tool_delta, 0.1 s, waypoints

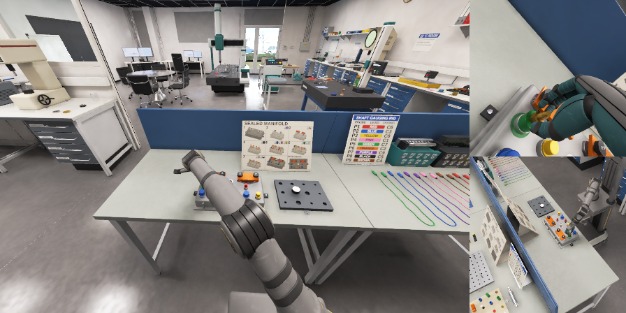R -150 520 540, 0 100 1, 6 -1 100, 21, tips 13 23 105, 20 56 106, 5 56 106. Base. Camera 640, 0 59 81, 100 0 0

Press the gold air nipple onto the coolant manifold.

R500499497501499500500t500500500i500500500m500500500 B500500500
